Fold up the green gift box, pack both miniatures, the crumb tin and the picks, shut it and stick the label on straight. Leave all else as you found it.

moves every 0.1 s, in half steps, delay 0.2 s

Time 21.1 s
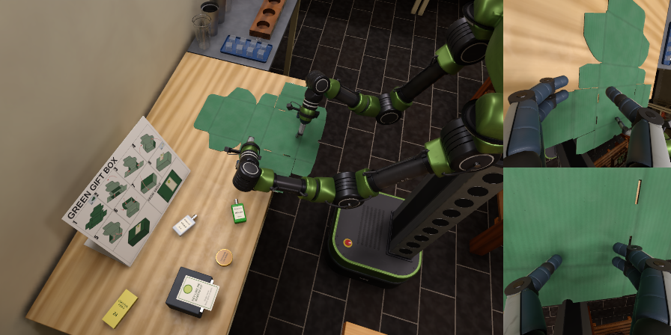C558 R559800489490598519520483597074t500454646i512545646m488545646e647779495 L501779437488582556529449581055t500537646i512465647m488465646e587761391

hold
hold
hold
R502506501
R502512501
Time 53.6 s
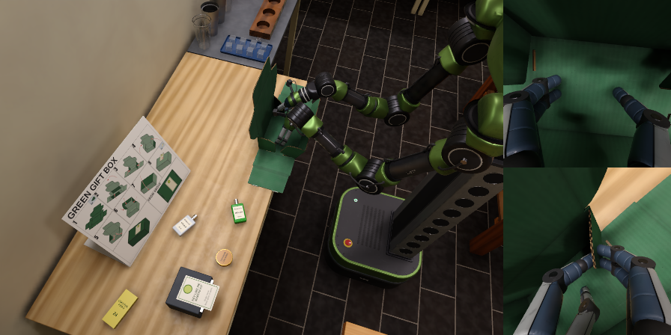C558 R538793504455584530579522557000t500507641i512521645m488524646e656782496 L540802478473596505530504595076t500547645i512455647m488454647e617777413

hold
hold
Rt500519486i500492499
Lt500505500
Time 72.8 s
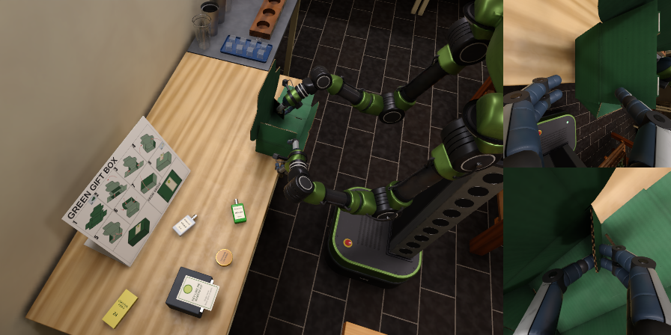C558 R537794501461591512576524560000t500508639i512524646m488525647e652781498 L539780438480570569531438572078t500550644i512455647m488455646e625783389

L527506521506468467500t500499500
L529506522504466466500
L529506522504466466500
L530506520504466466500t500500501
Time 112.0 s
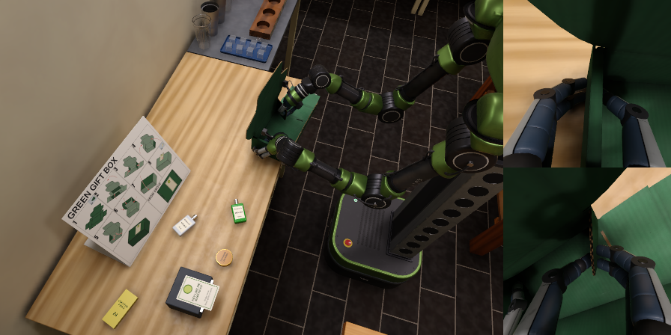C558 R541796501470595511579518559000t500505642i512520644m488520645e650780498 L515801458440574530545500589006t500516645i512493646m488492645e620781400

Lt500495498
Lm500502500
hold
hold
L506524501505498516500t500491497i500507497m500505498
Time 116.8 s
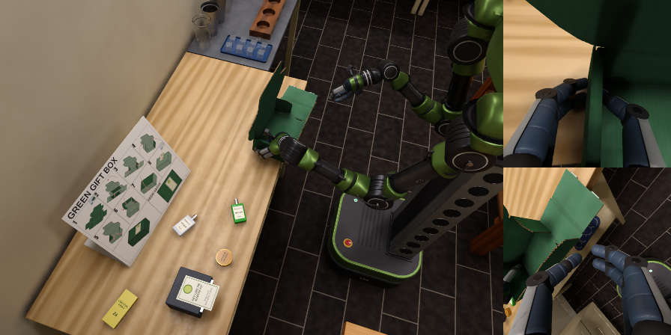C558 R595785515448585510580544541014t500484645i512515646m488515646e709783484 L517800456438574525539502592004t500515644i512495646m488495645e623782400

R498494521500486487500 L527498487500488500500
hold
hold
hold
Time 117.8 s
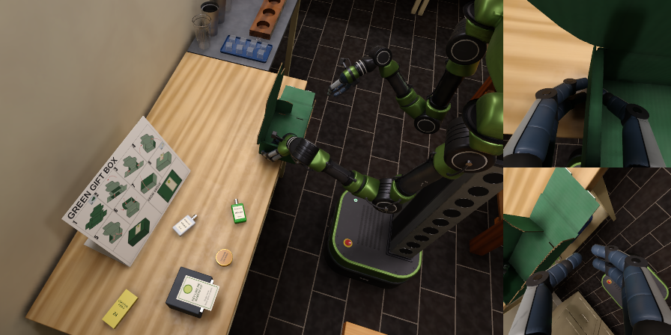C558 R594783521458591504579534551014t500484645i512515646m488515646e693786490 L523800453436575519530502595004t500515644i512495646m488494645e630784398

R499504502503498504500t500477500i500524500m500524500 Lt500502500i500497500m500497500
R499504502503498504500t500484500 L503484499t500503500i500496500m500496500
R500506500503496504500 L508462497t500508500i500487500m500487500
R500504500 L512440495t500517500i500479500m500479501
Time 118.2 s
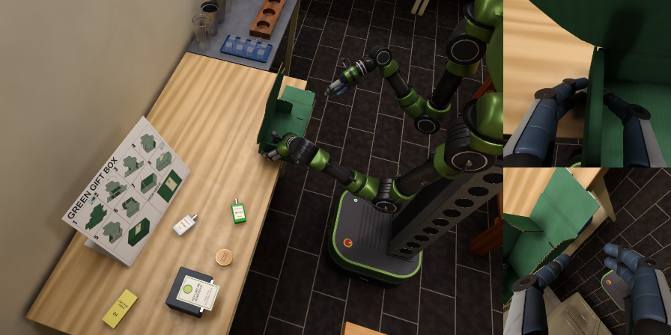C558 R594784521457590505578534552058t500462646i512536647m488537647e693786490 L523799453436575519530502595008t500518645i512493646m488493645e630784398

R500504500501496503500 L513428496t500516500i500478500m500479501
R499504502501496503500 L513422496t500509501i500484501m500485501
R499506502503496504500 L513422498
R499506502 L514428503497500496500m500496500
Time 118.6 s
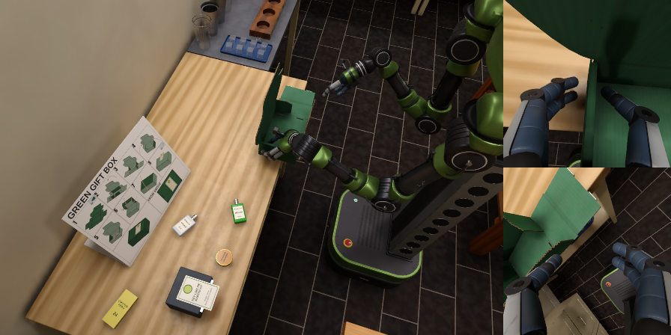C558 R594785522456590505577535554074t500454646i512545646m488545646e694786489 L524792453436574519530502595039t500532645i512476646m488475646e629784398

R500504500503498504500 L519438512494500490500
R499504502503496504500 L528456533488500480500
R499504502 L540476557482500470500
R499504502503496504500 L545496578479500462500
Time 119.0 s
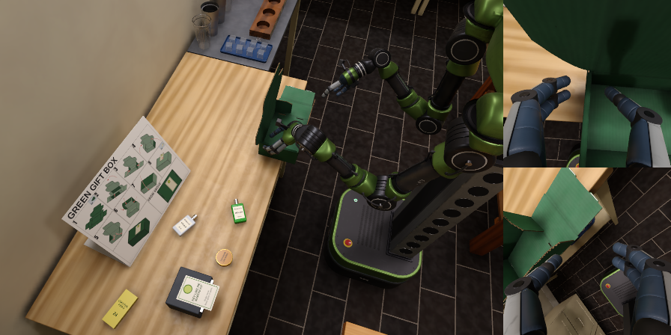C558 R593786522454589505575535556075t500454646i512545646m488545646e695786489 L526780453437576518530502595050t500535646i512468647m488468646e625782400

R499506502 L544512589480498456500
R501506503503498504500 L533536578485496460500
R501504503 L522566557490496468500
R500504500503496504500 L512592533
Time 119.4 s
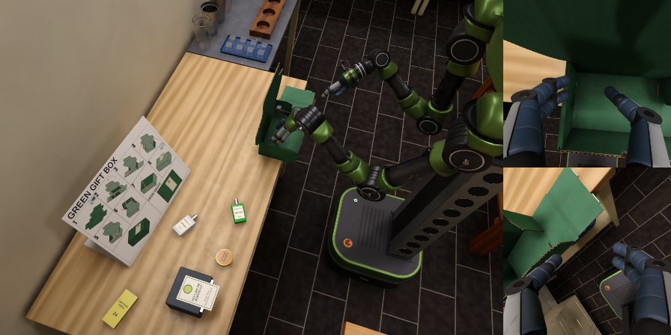C558 R593786522453588505573536558075t500454646i512545646m488545646e695786488 L532779464452587510530506595050t500534646i512467647m488467646e616778409

R500504500 L506610514498500490500
R500504500504496502500 L504604505
R500504500504496502500 L503584499
R499504502 L503560499
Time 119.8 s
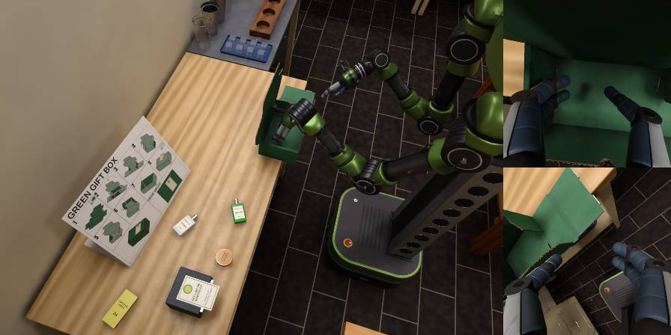C558 R593787523451587505572537559075t500454646i512545646m488545646e696786488 L535792471465594504529506595050t500534646i512467647m488467646e615777412

R499504502503496504500 L503546499
R499504502 L501532498
L502532496
Lm500501501
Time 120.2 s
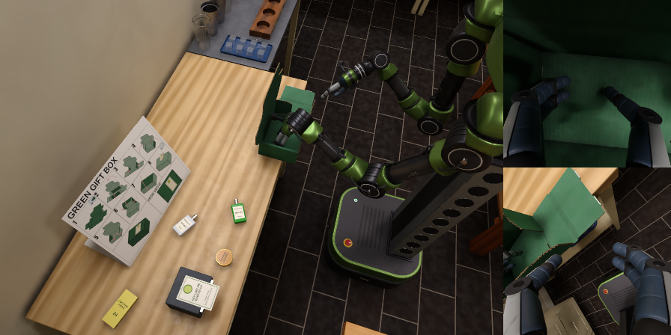C558 R592788523450587506570536561075t500454646i512545646m488545646e696786488 L535802472465594506530505595049t500533645i512467647m488467646e618779410

hold
Lt500503501
Lm500502502
hold
Lt500504501
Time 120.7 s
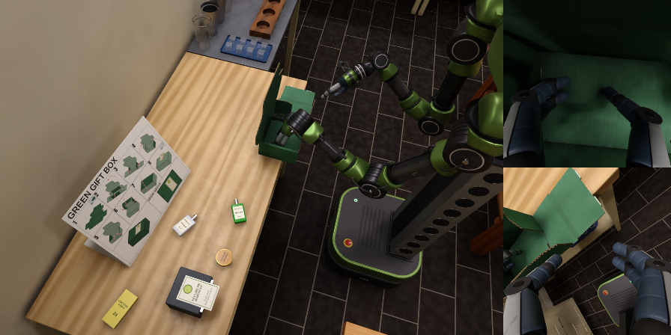C558 R593789523449586506569537562075t500454646i512545646m488545646e696786487 L535802472465593506530505595049t500533645i512467647m488466646e619779410

R496500500
R495502502 Lt500504502m500502503
hold
Lt500504502
R496500500
hold
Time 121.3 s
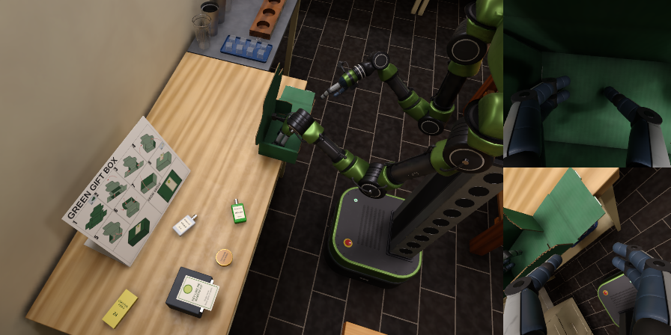C558 R592789523449586506569537562075t500454646i512545646m488545646e696786488 L535802472464593505530506595049t500533645i512467647m488467647e618779410

hold
R502522501486506497500 Lt500505502
R504544500475512496500 Lt500505501
R492560485471516496500
R472560472472516497500 Lm500501501
R450542474476510494500
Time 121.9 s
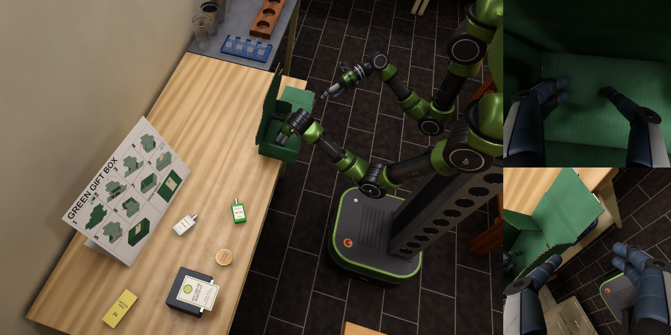C558 R593791523450587502571539558075t500454646i512545646m488545646e696786487 L535802472464593505530506595049t500533646i512467647m488467647e618779410

R434520488478502491500 Lt500505501
R425500497480496487500
R422494498479494480500
R423494487480494474500 Lm500500501
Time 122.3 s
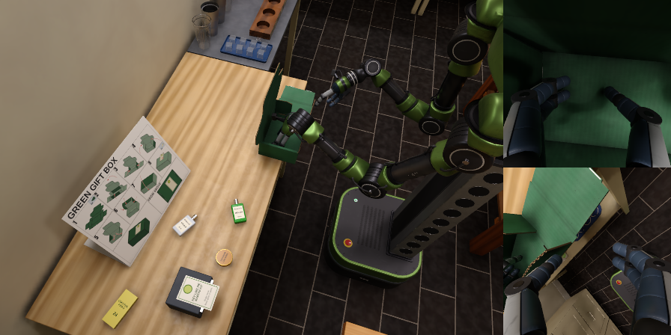C558 R587799520453588493576545547075t500454646i512545646m488545646e695786489 L535802472464593505530506595049t500534646i512467647m488467647e618779410

R427496475483496468500
R432500462487498464500 Lt500506501
R440504451492498460500
R450508440498498456500t500498499
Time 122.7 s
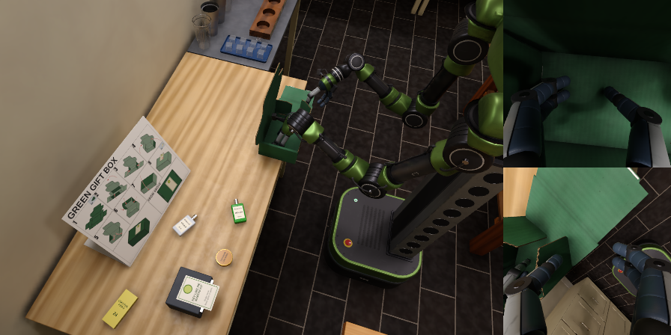C558 R575798518465592481580540545074t500455646i512545646m488545646e679787498 L535802472464593506530506595049t500533645i512467647m488467646e618779410

R463510433504500454500
R481508429504500457500t500498500
R500504428504500462500t500498500
R518500431507498465500 Lm500500502
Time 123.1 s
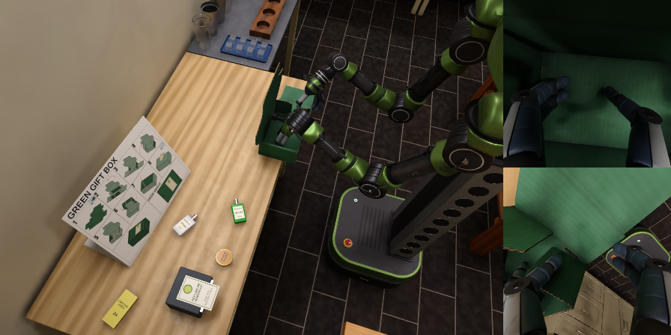C558 R567799509487597479587521545074t500454645i512545646m488545646e664784503 L535802472465593506530506595049t500533645i512467647m488467646e618779410

R529496436509496471500 Lt500507502
R525496457
R515498476504498488500
hold
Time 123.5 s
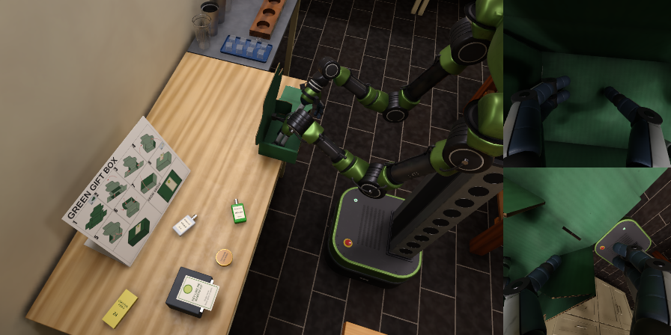C558 R570800498507598482589502546076t500452645i512545646m488545646e657782501 L535802472465593506530506595049t500534645i512467647m488467646e618779410

R497502501500500500500t500501501 Lt500507501
R485504519494502511500
R473506538493502521500 Lm500499502
R471504555499500524500
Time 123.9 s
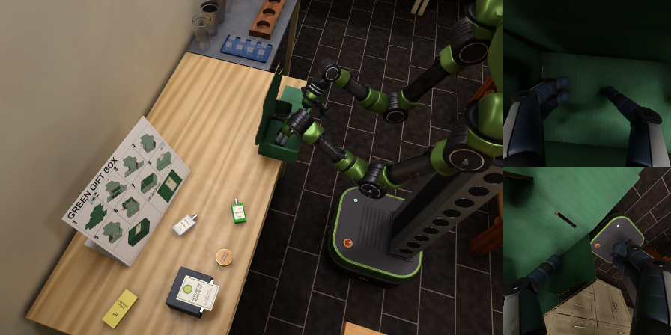C558 R572799495512598484589497546076t500452645i512545646m488545646e656782500 L535802472465593506530505595049t500534646i512467647m488467646e618779410

R477498565508496524500t500501500
R492492568512490524500t500501500
R504490570514486530500
R516488569511482535500 Lm500498502
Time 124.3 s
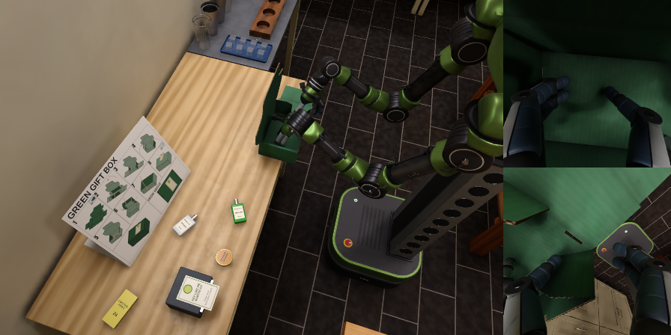C558 R567800502500599483588508546075t500453646i512545646m488545646e658783502 L535802472465593506530506595049t500534645i512467647m488468646e618779410

R520488565510480537500 Lt500507501
R518492548506484528500
hold
hold
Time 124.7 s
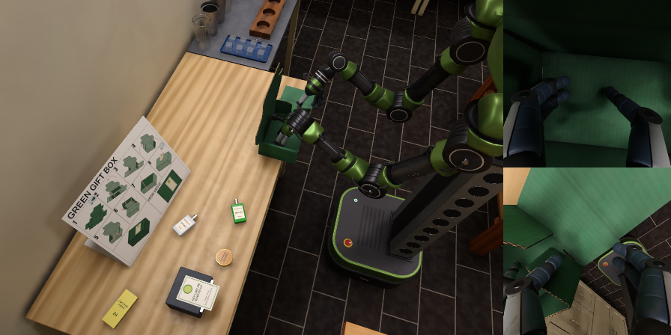C558 R569798513484598489581520555075t500453646i512545646m488545646e664784503 L535802472465593506530506595049t500534645i512467647m488468646e618779410

R498500504 Lm500498502
hold
Lm500497502
hold
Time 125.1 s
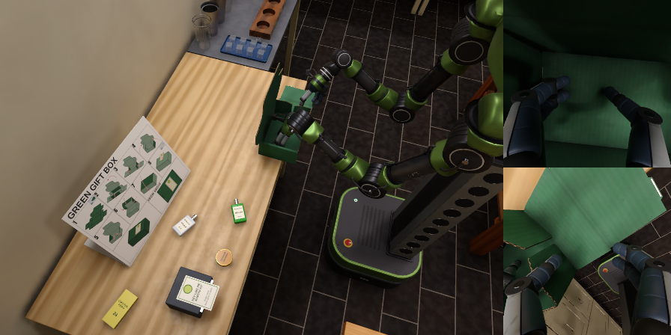C558 R570797516477597489577525558075t500453646i512545646m488545646e667785503 L535802472465593505530506595049t500534645i512467647m488468646e618779410

R503492506t500504499i500495500m500495500
R512478515502498501500
R521474525508490506500t500505500i500495500m500495500 Lt500508502
R525484525515480515500t500501500i500499500m500499500
R527496526521472520500t500507500i500495500m500495500
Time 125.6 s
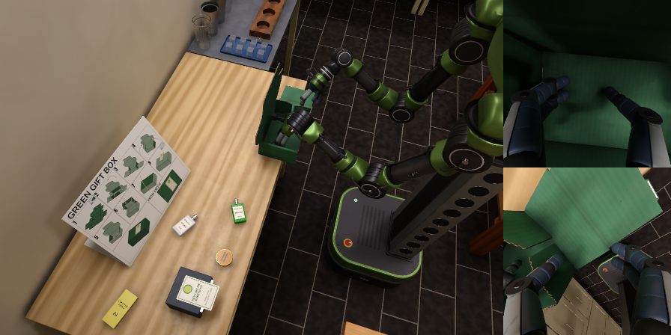C558 R571796517477597489577525558069t500456645i512542646m488542646e667785503 L535802472465593505530506595049t500534645i512467647m488467646e618779410

R526502523525468525500t500503500i500497500m500497500
R527504526527468526500t500508500i500494500m500494500
R526506527527468526500t500499500i500499500m500499500 Lm500497502
R525510529528466524500t500499500 Lt500509501
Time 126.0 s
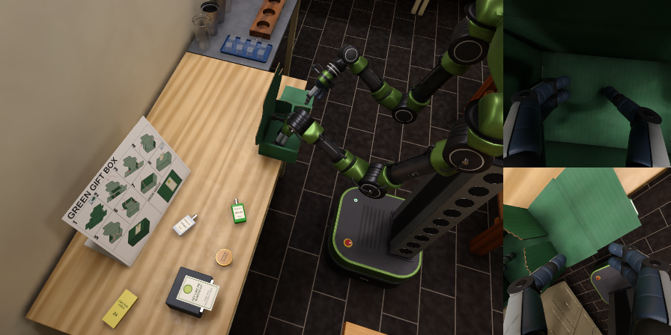C558 R575793522469595495567525570060t500461645i512538646m488538646e671786502 L535802472465593506530505595049t500534646i512467647m488467647e618779410

R524512531530466525500i500502500m500502500 Lm500496502
R524512531530466525500
R524514531528466524500
R526514527528466524500
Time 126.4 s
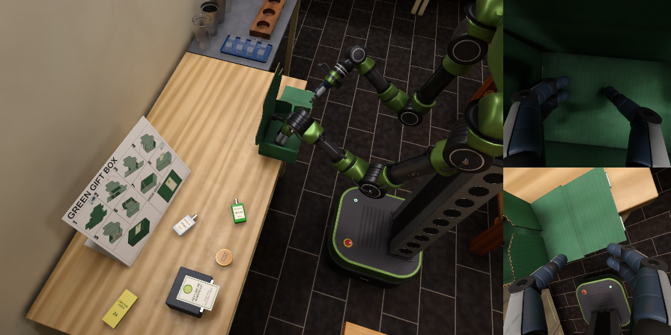C558 R579794526456590503549521585059t500461645i512537646m488537646e678786499 L535802472465593506530506595049t500534646i512467647m488467647e618779410

R525514525527464526500
R526522523526468527500
R525538522524474528500
R528566524524484531500
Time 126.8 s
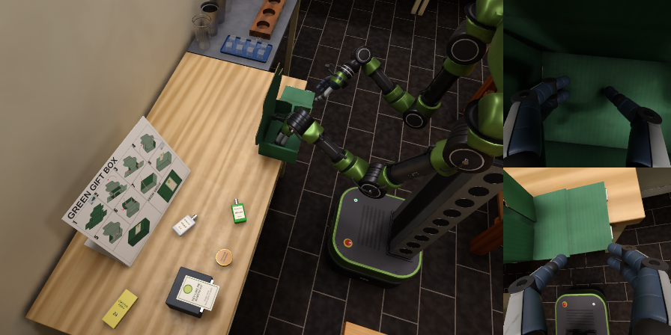C558 R583796531443582507529512595060t500461645i512538646m488538646e683787496 L535802472465593506530506595049t500534646i512467647m488467647e618779410

R528598528523496534500
R525600526519504533500
R516570517
R507536508 Lt500510501m500495502
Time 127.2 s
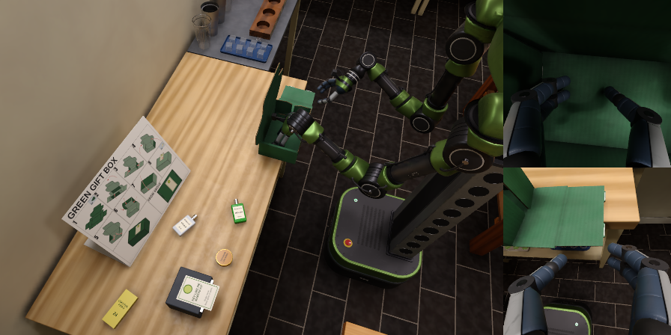C558 R587805535428569510516503599060t500461645i512538646m488538646e691786490 L535802472465593506530506595049t500534646i512467647m488467647e618779410

Lm500495501
hold
hold
R487500504
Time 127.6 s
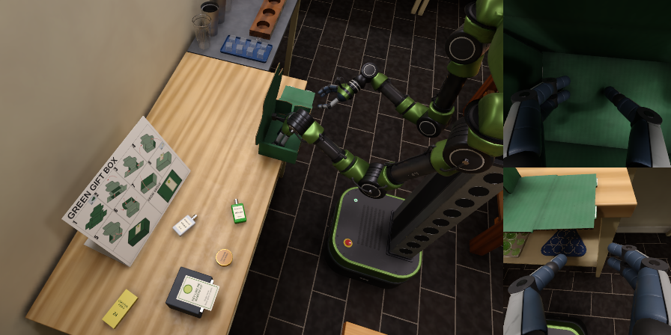C558 R590813537422561514518500598060t500461645i512538646m488538646e695786485 L535802472464593506530506595049t500534645i512467647m488467646e618779410

R476498508 Lm500495502
R466498509
R463498510
R463500510
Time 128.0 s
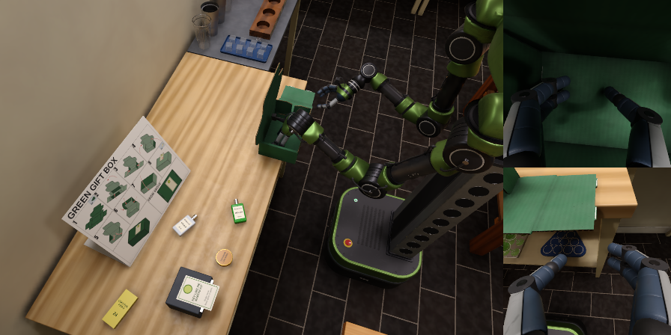C558 R588813538423561515518500598060t500461645i512538646m488538646e694786486 L535802472465593506530505595049t500534645i512467647m488467646e618779410

R463498510
R465494511
R467486512497498501500
R472466510492492503500 Lm500494503
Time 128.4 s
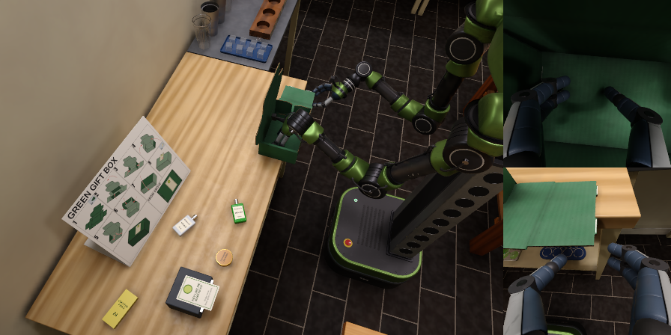C558 R583813539423562515518500598060t500461645i512538646m488538646e691786490 L535802472465593506530505595049t500534645i512467647m488467646e618779410

R476446508487484502500
R478432502484480501500
R480428496482478500500 Lt500511502
R481426488483480498500
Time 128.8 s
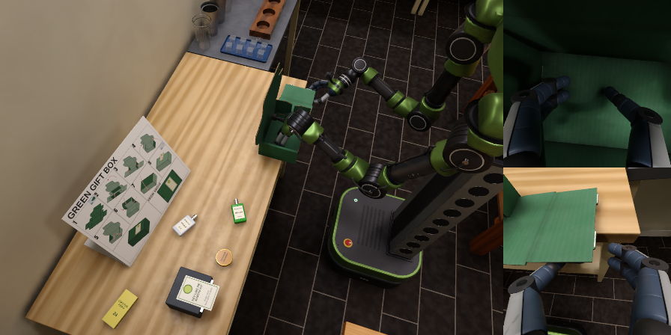C558 R578808541422561510515503599060t500461645i512538646m488538646e686787494 L535802472464593506530505595049t500534645i512467647m488467646e618779410

R481426481481480497500 Lt500511501
R476430472477480497500 Lt500511501
R470438466471478499500
R464444461466478500500 Lm500493502
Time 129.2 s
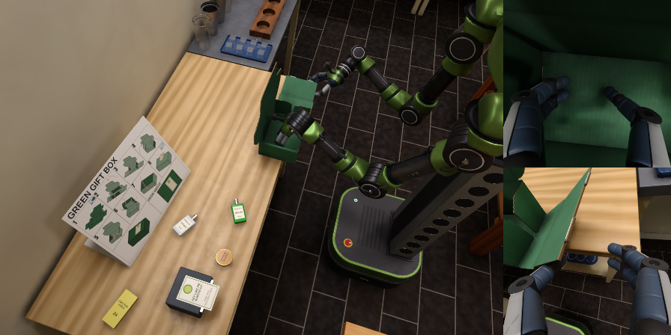C558 R575797539422562495504512599060t500461645i512538646m488538646e679786501 L535802472465593506530506595049t500534646i512467647m488467647e618779410

R461450459464478499500
R456454454467484490500
R453458453472490481500
R450462449477494470500 Lm500493502
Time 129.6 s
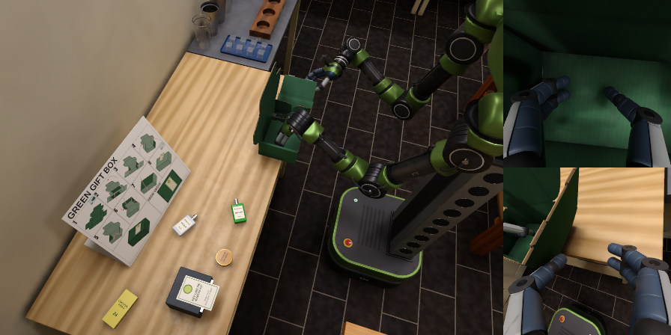C558 R571787533424560475492529595060t500461645i512538646m488538646e672785508 L535802472464593505530506595049t500534645i512467647m488467647e618779410

R450466449483498468500
R463476463488500476500
R478488477494500486500
hold
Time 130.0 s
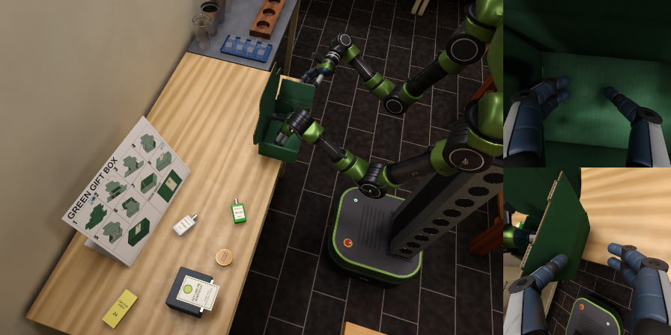C558 R563780525433565463492543590059t500461645i512538646m488538646e663783512 L535802472465593505530506595049t500534645i512467647m488467647e618779410

Lm500492502
Rt500499500
Rt500498501 Lt500512502
hold
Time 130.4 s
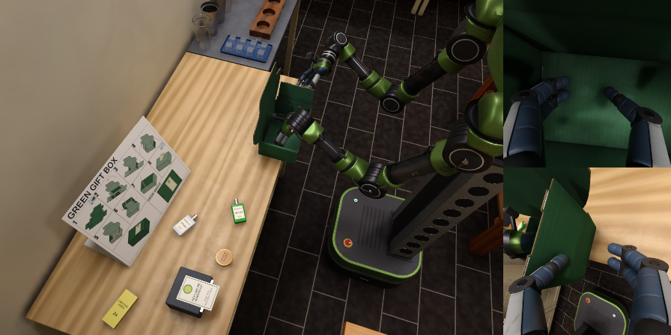C558 R561779522438568462495546589059t500461645i512538646m488538646e660782513 L535802472465593505530506595049t500534645i512467647m488467646e618779410

hold
R497502501 Lt500512501
hold
hold
R488506485495498497500
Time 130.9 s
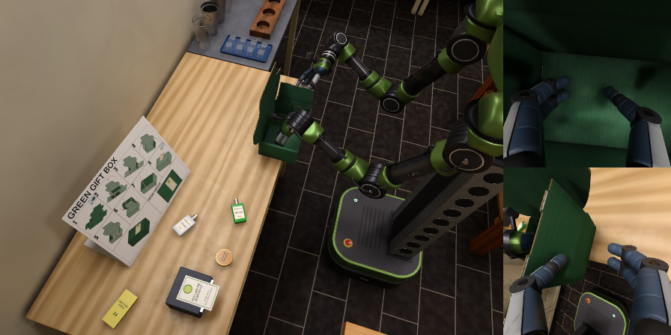C558 R561779522438568462495546589061t500460646i512538646m488538646e660782513 L535802472465593506530505595049t500534646i512467647m488467646e618779410

R477510470487496495500t500500499 Lt500512501
R468514458483494493500
R463514454481492492500
R464514452481492492500 Lm500491502
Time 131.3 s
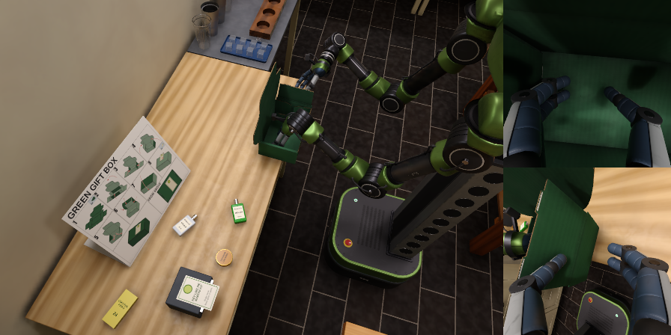C558 R559780519439567458495549587060t500461646i512538646m488538646e659781513 L535802472465593506530506595049t500534645i512467647m488467646e618779410

R464514452480492492500
R462514451480492492500
R464514452481492492500 Lt500513502
R472512463488496494500
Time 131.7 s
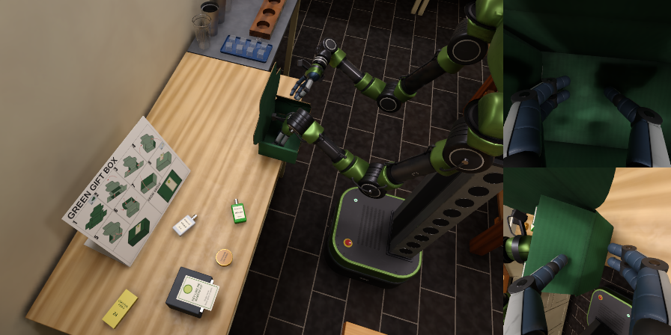C558 R554782512444565448493559581058t500463645i512538646m488538646e655780513 L535802472465593505530506595049t500534645i512467647m488467646e618779410

R484508478493498496500t500497501
hold
hold
Lt500513501
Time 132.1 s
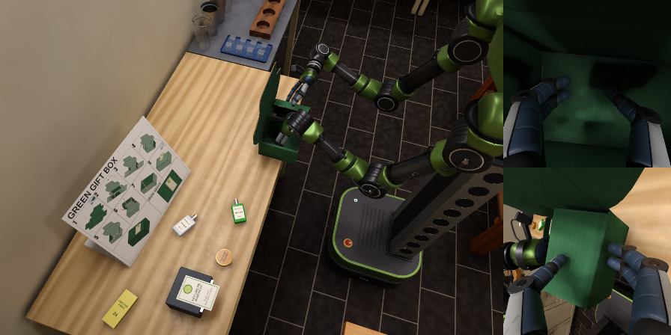C558 R550783506448562442493565576060t500460645i512538646m488538646e652779513 L535802472465593506530505595049t500534646i512467647m488467646e618779410

hold
R497504496507504499500
R495506493519510499500
R494508490530516498500t500501500
R493508487538520497500 Lt500514501
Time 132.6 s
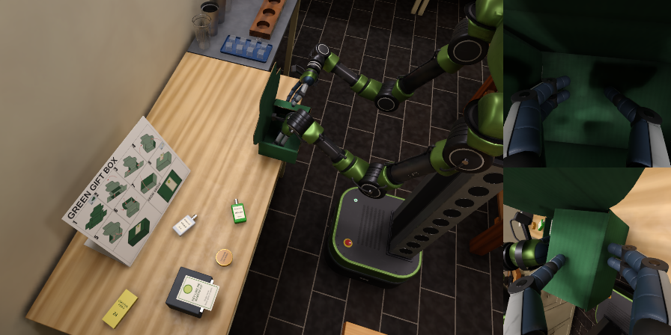C558 R550783506447563443494564577062t500459646i512538646m488538646e652779513 L535802472465593506530505595050t500534646i512467647m488467646e618779410

R491512486540520496500
R491514486541522495500
R490518488540522492500
R490520488539524491500t500502500
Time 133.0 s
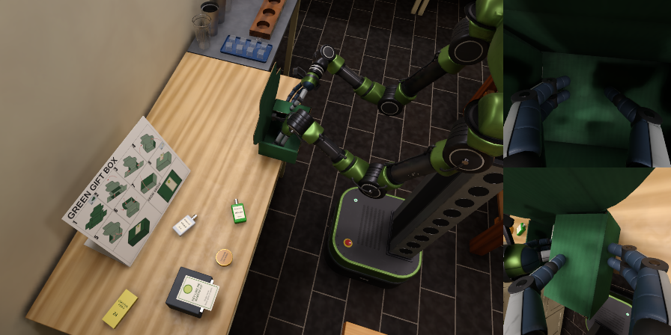C558 R549785504444574463503547588061t500460646i512538646m488538646e655781509 L535802472465593506530505595050t500534645i512467647m488467646e618779410

R489524492539524491500
R488528494539524494500 Lt500513501m500490502
R485532494540524496500
R485534494540524501500 Lm500490503
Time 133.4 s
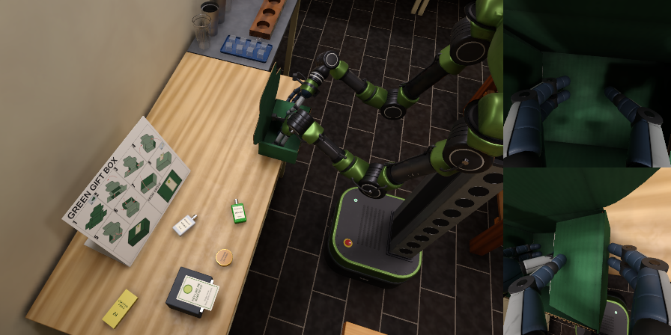C558 R548788503444582487517527595060t500461646i512538646m488538646e657782505 L535802472465593506530505595050t500534645i512467647m488468646e618779410

R486530497533520502500
hold
R495512502511506501500 Lm500489503
Lt500512501
